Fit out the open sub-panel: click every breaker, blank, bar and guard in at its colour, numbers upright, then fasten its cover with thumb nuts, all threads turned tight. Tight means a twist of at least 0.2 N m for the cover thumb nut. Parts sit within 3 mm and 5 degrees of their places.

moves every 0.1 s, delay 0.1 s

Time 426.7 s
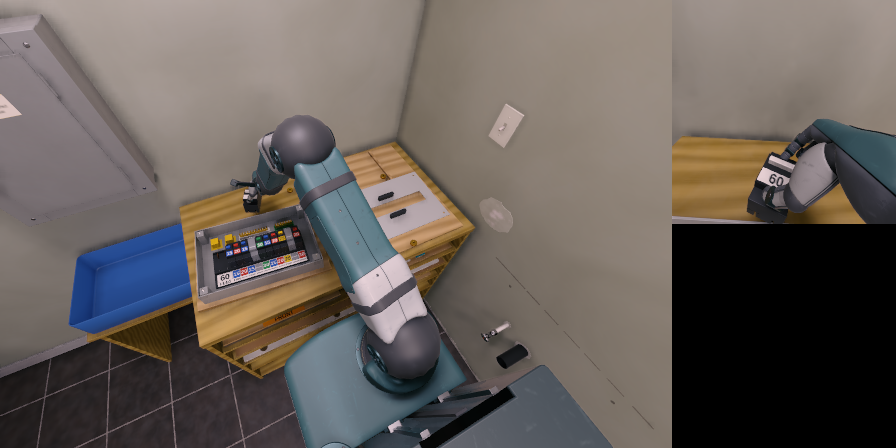C554 R424677414450586499499501600026t515518624i515574625m506544563e487566335 E476554

R469475437499490500500
R469478437499489500500
R469483437498489500500
R471504441498490500500
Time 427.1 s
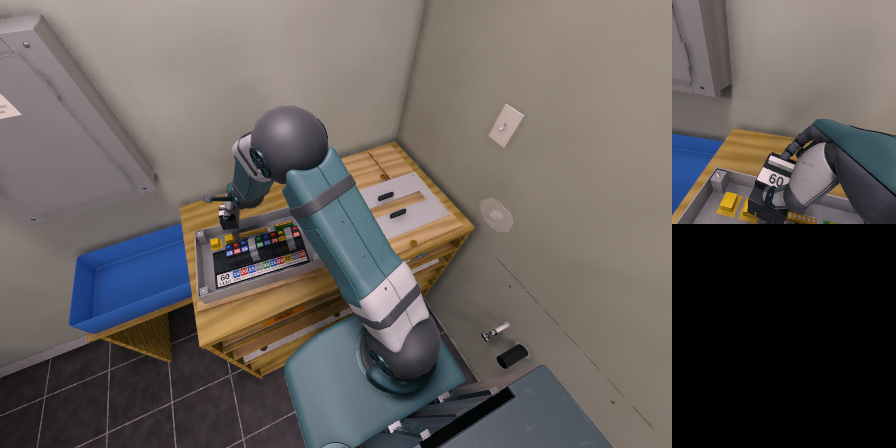C554 R413667388450586491485502599026t515518624i515574625m506544563e485554322 E476554

R475527449499491500500t502511499m500501500
R483547467499494500500
R491553484
R497544494500499501500
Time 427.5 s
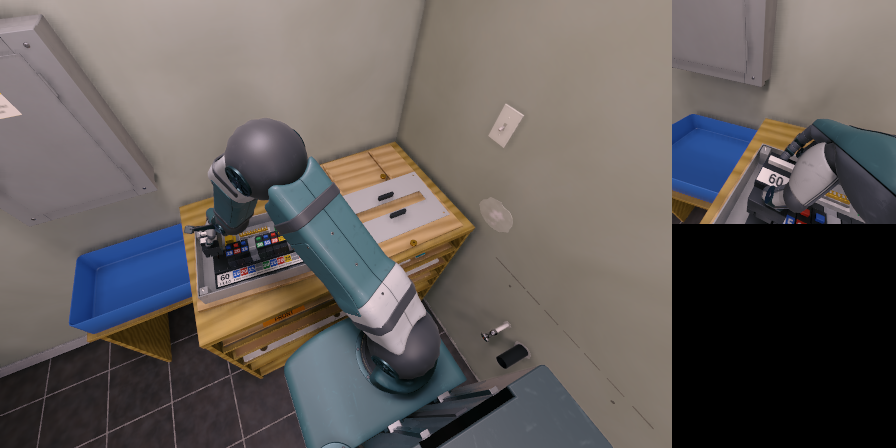C554 R402672366452586482471504596026t515518624i515574625m506544563e478557318 E476554

R499528498
R500512499
hold
hold
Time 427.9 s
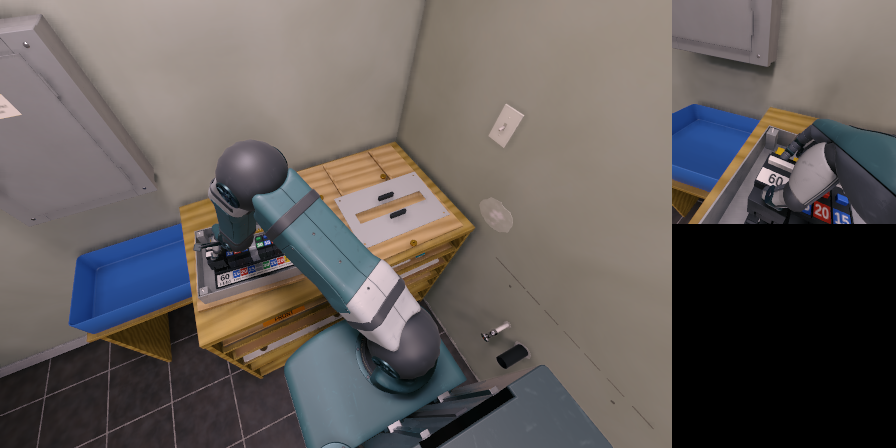C554 R401688363452586482470503595026t516518625i515574625m506545563e471567321 E476554

hold
hold
R502504500501499499500
R504508500
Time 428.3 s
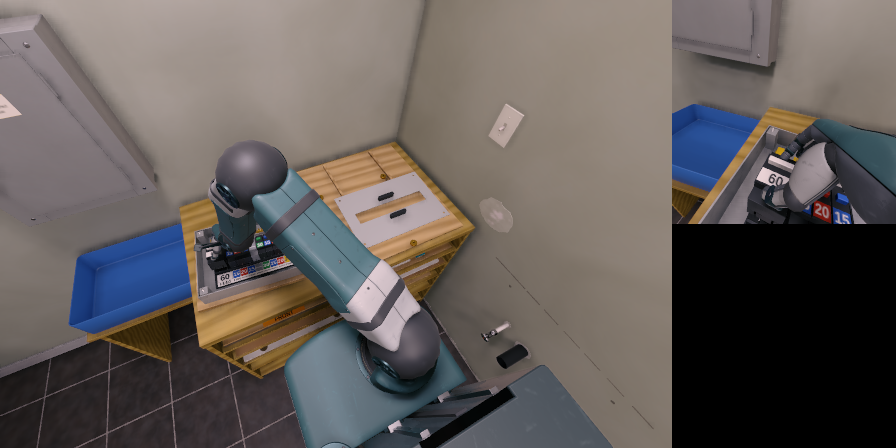C554 R401688363452586482470503595026t516518625i515574625m506545563e471567321 E476554

R503511501501499499500
R502510500
R501506500
hold
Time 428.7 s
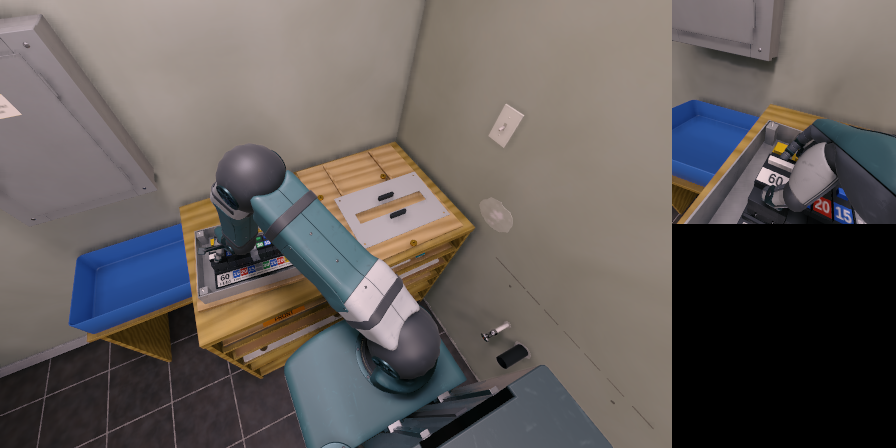C554 R402693363453587482469503595026t516518625i515574625m506545563e470569322 E476554

hold
R500507500
R500512499
R500514499
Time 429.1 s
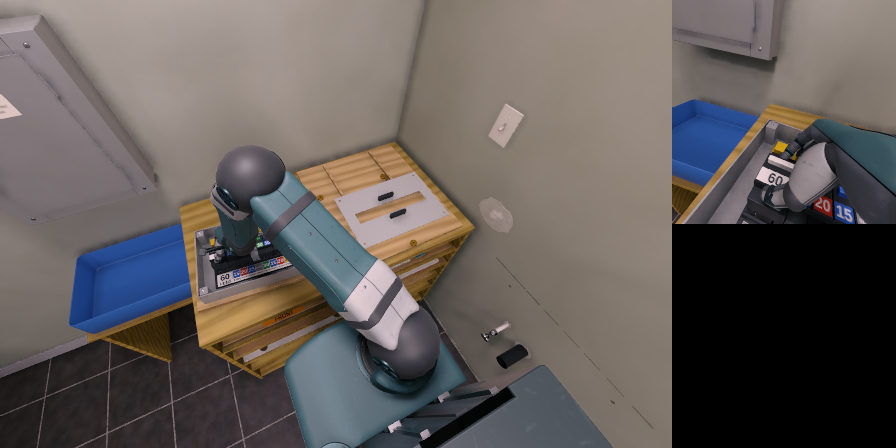C554 R402693364453586482469502595026t517518625i515574625m506545563e469570323 E476554

R501516499
Rt498510498
hold
R500507499
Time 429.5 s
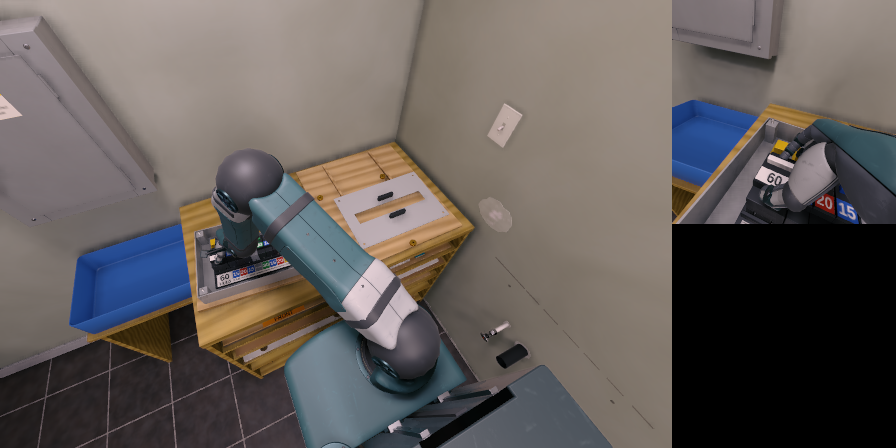C554 R401695364452586483469501595027t518517625i516573624m506545563e468572324 E476554

R500502498
R499501498
R500500499
R500500499
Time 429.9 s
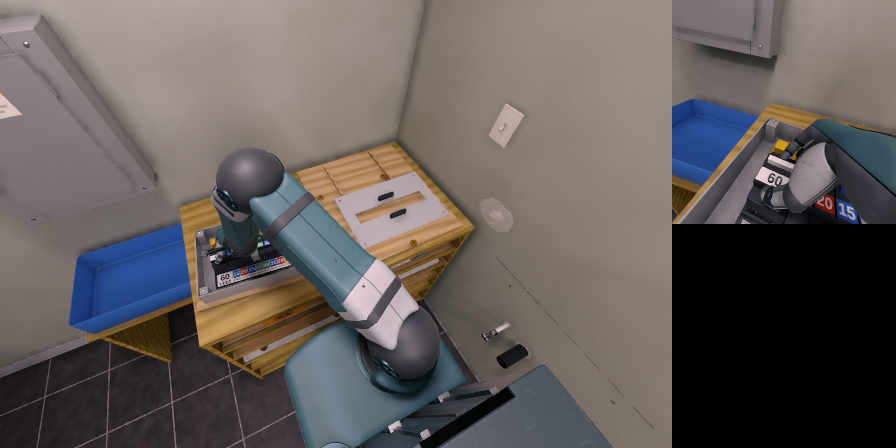C554 R402695364453586483468502595027t517517624i516573625m506545563e469571323 E476554

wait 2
R500501499t500505500i501495500
Rt501500500i500499500
Rt500498500i500502500
Rt500496500i500504500
Rt500496500i500505500
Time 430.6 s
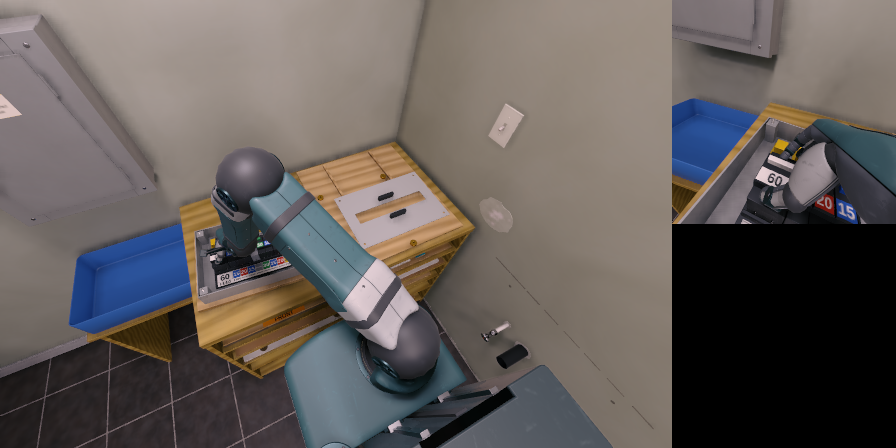C554 R402695364453587482469502595029t517516624i516575625m506545563e469571323 E476554

hold
Rt500498500
Ri499503500
Ri499504500
hold
Ri499504500
hold
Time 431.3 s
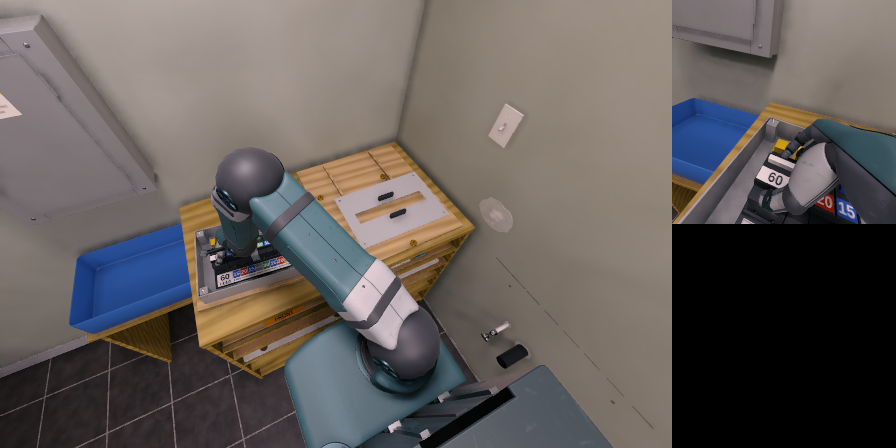C554 R402695363453587482468502595034t517512624i516578625m506545563e469571323 E476554

Ri499504501
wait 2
R499493500
R500485500
R502483495501499500500t499500500m500499503
R505487491502498501500i501499500m500499507
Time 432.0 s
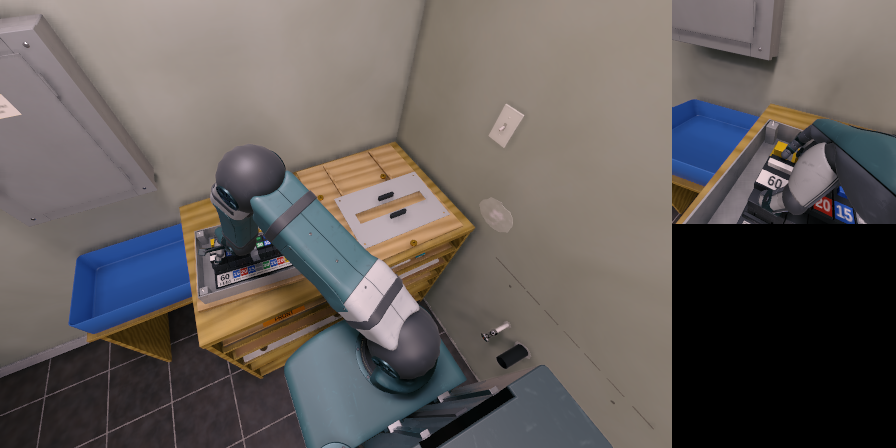C554 R402692363453587482469503595036t517512624i515582626m506545563e470569322 E476554

R503493493502498501500m500498508
Rt499500500m500499507
R500500500m500500505
Rt499505500i500495500
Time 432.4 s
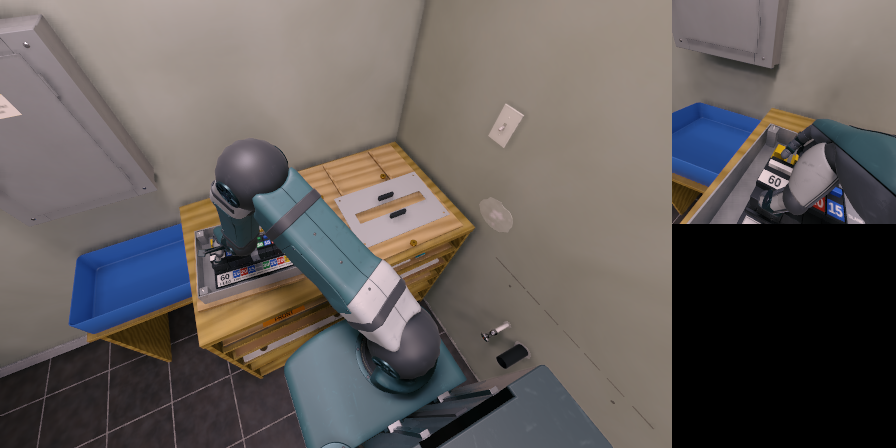C554 R403688361453587483466500594035t516512624i516581626m506543571e472565321 E476554

Rm500501502
hold
Rt500504500i500495500
Rt500504500i500495500
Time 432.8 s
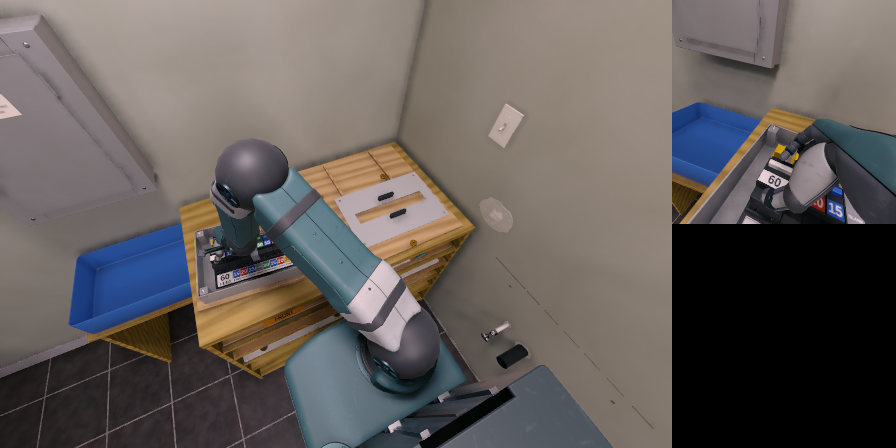C554 R403688361453587483466500594029t515516624i516577626m506544574e472565321 E476554

Rt500504500i500495500
Rt500504500i500495500
Rt500504500i500495500
Rt500504500i500495500
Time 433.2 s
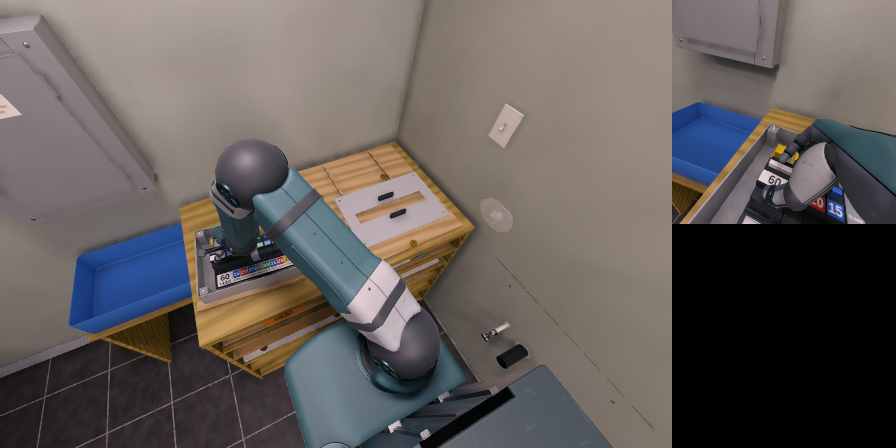C554 R403688361453587483466500594022t515520624i516571626m506544574e472565321 E476554

Rt500504500i500494500
Rt500505500i500494500
Rt500505500i500494500
Rt500505500i500494500
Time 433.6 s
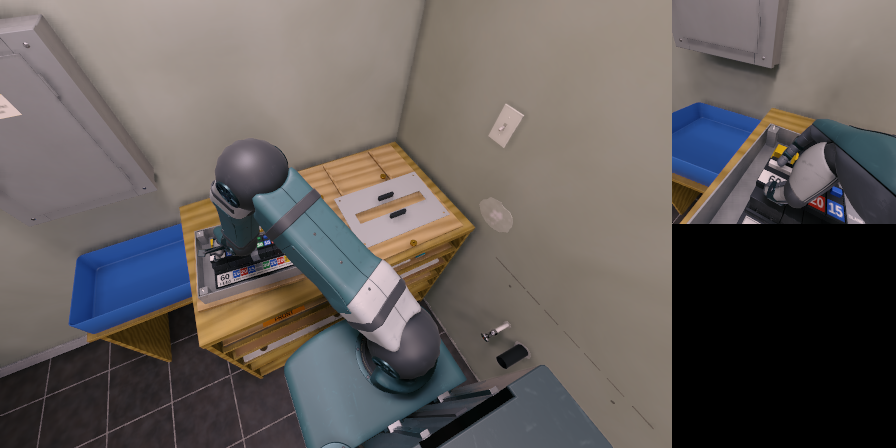C554 R403688361453587483466500594014t516525625i516565626m506544574e472565321 E476554

Rt499505500i500494500
Rt499505500i500494500
Rt500505500i501494500
Rt500505500i501493500
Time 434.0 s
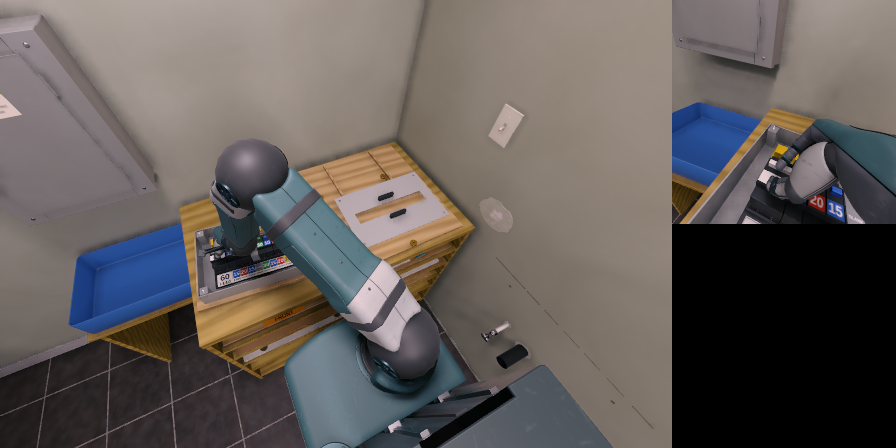C554 R403688361453587483466500594005t515531625i516558626m506544574e472565321 E476554

Rt500505500
Rt500505500
Rt500505500
Rt500506500
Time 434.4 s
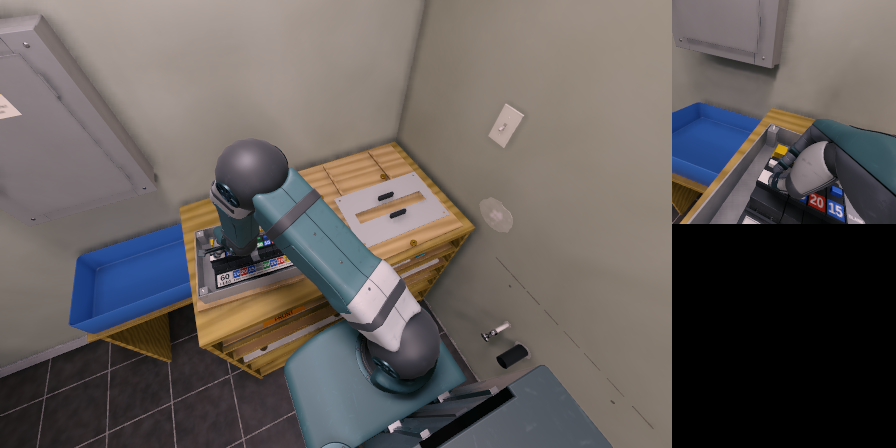C554 R403688361453587483466500594000t515536625i517550625m506544574e472565321 E476554

R500504500t500506499
R500509500t500505498i500497499m500500499
R500513500i500497499m500500498
R500515500
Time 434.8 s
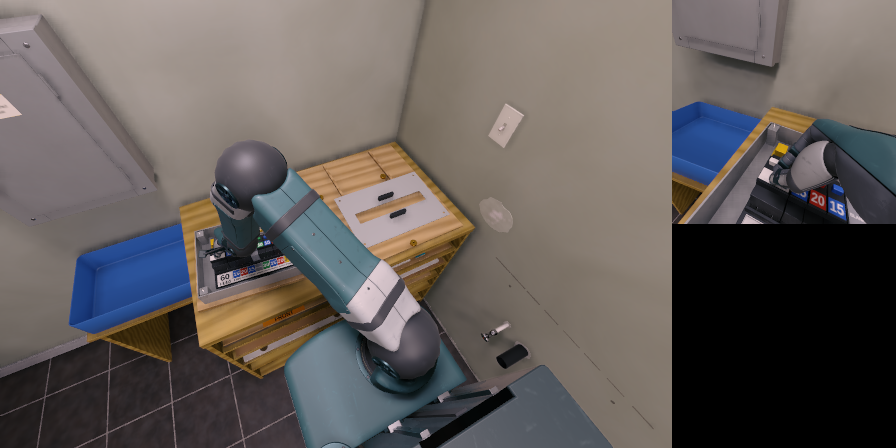C554 R403690361453587483466500594000t515539625i517551625m506544574e471567321 E476554

R501516499t501511497i502490497m500500498
R500519500t502523490i505477489m500500497
R499516501t503534481i508466478m500500497
R498511501t503535480i508464477m500500497
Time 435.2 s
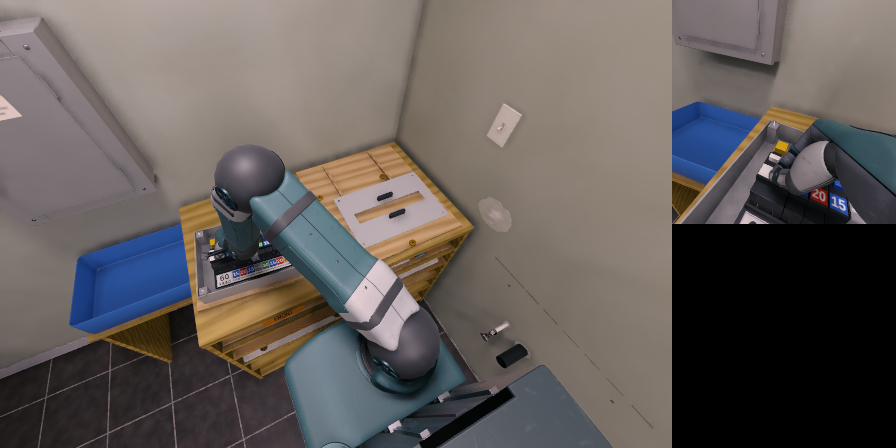C554 R402692361452586484467499594000t518541624i517550625m506544571e468569323 E476554

R499507501m500500497
R499504500m500500497
R499502500m500500497
R499501500m500500497
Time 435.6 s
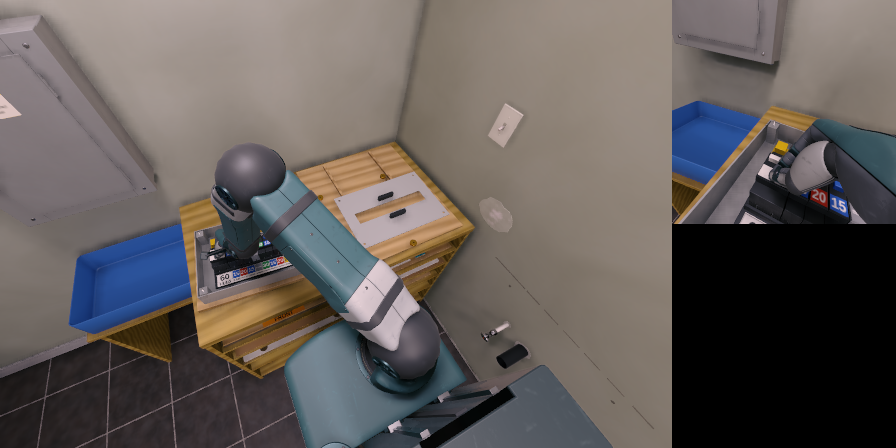C554 R403692361453586483467500594000t518541624i517549625m506544567e470568322 E476554

Rm500500497
hold
Rm500501498
hold
R500500500t503534481i508466478
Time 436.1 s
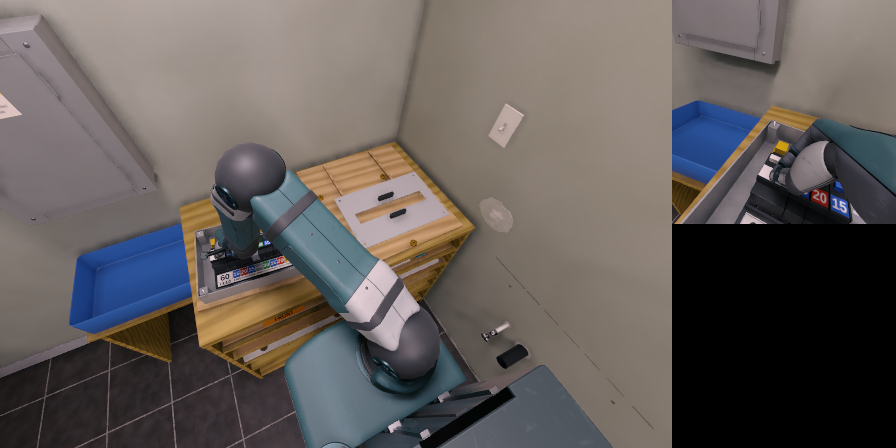C554 R403692361453587483466500594000t517542624i517549625m506544563e470568322 E476554

R500493500t501524488i505476487m500500502
R503484502500500499500t499503497i501498497m500500506
R518476509502500496500t498488501i498515500m500499510
R534475518504500493500t498486501i498516500
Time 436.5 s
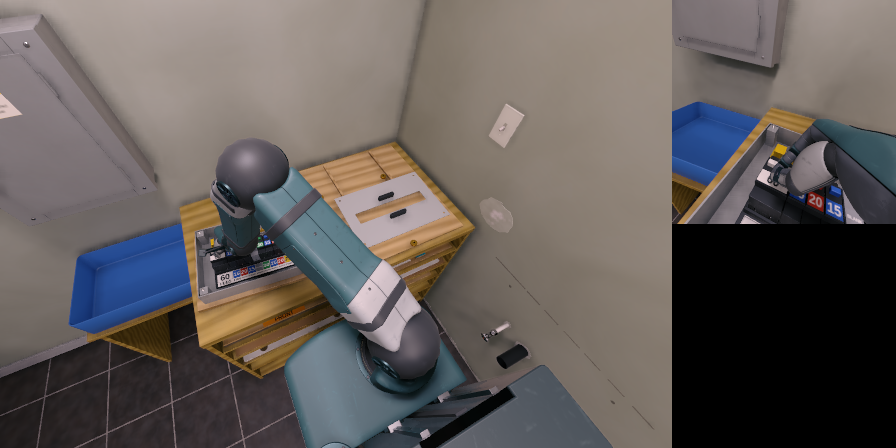C554 R405687362454587484466500594000t517541623i517551625m506545567e472565321 E476554

R548483526504500491500m500498505
R555494530504500489500m500500502
R559502532504500488500m500500501
R560504533504500488500
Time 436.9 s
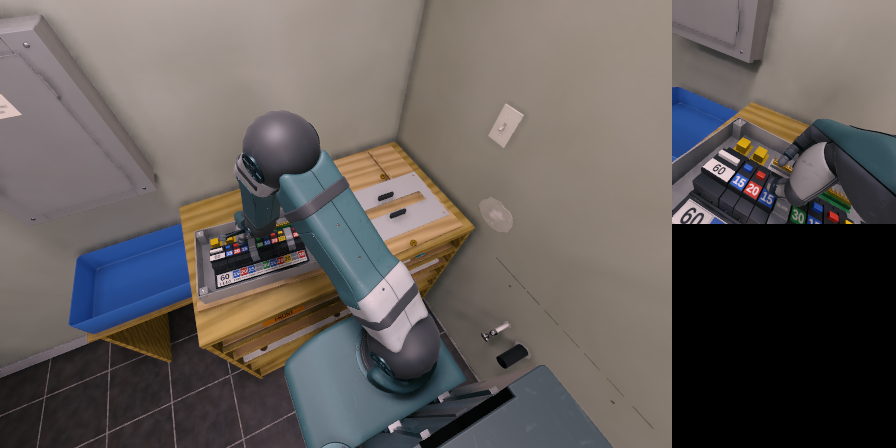C554 R425682373466594489466499594011t515528624i515566625m507543574e483557322 E476554

R561505533503501488500
R561505533502501488500
R561505534502501488500
R560505535501500488500
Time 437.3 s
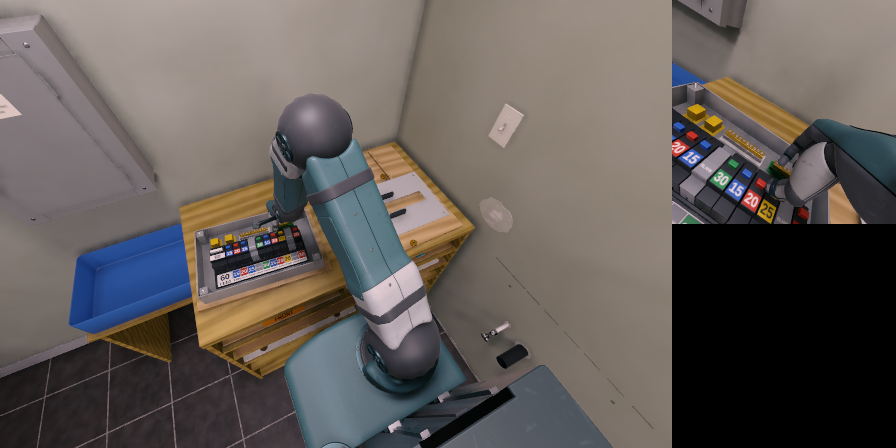C554 R447684384481598493467500594012t515528624i515566625m507544574e493555329 E476554

R561505534500500488500
R562505534499500489500
R562505534499500489500
R562506534498499489500
